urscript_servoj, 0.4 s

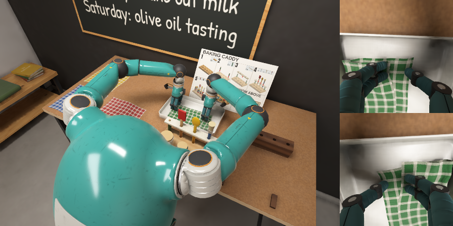R joints 100 40 -76 74 88 -84 -127, 571 -88 22, -3 0 -100, -100 -4 3, 30, tips 0 -24 145, 12 24 147, -12 23 147. L joints 100 43 -78 78 -90 83 58, 560 96 21, -4 0 -100, 100 3 -4, 32, tips 0 24 145, 12 -25 146, -12 -24 146. Torso joints 420. Base. Camera -202 -295 828, 61 35 -71, 50 -87 0
servoj([1.7403, 0.7039, -1.3235, 1.2906, 1.5400, -1.4691, -2.2227]) # right
rq_move(194) # right
set_thumb([0.000, -0.024, 0.145]) # right
set_index([0.012, 0.024, 0.147]) # right
set_middle([-0.012, 0.023, 0.147]) # right
servoj([1.7525, 0.7453, -1.3648, 1.3532, -1.5711, 1.4458, 1.0126]) # left
rq_move(191) # left
set_thumb([0.000, 0.024, 0.145]) # left
set_index([0.012, -0.025, 0.146]) # left
set_middle([-0.012, -0.024, 0.146]) # left
set_torso([0.420])
set_base([0.000, 0.000, 0.0000])

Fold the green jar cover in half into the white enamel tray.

servoj([1.7351, 0.7074, -1.3249, 1.3040, 1.5399, -1.4691, -2.2153]) # right
rq_move(172) # right
set_thumb([0.000, -0.032, 0.145]) # right
set_index([0.012, 0.028, 0.147]) # right
set_middle([-0.012, 0.029, 0.147]) # right
servoj([1.7477, 0.7512, -1.3664, 1.3702, -1.5704, 1.4456, 1.0226]) # left
rq_move(149) # left
set_thumb([0.000, 0.039, 0.146]) # left
set_index([0.012, -0.031, 0.146]) # left
set_middle([-0.012, -0.030, 0.146]) # left
